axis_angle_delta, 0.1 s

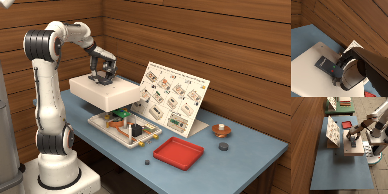R 498 280 229, 0 -2 -100, 100 -1 0, 46, tips 22 32 177, 33 99 178, 8 99 178, -14 60 80, -31 60 73. Base. Camera -384 -929 787, 64 65 -41, 72 -70 2

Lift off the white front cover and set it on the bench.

position: 0.0 6.3 0.0; rotation: 0.92 0.12 0.37 0.8; gripper: 3.1; thumb: 0.3 3.2 -0.8; index: -0.2 -1.6 -0.4; middle: 0.0 -1.5 -0.5; ring: 0.0 0.0 0.0; little: 0.1 0.0 0.0
base: 0.0 0.0 0.0
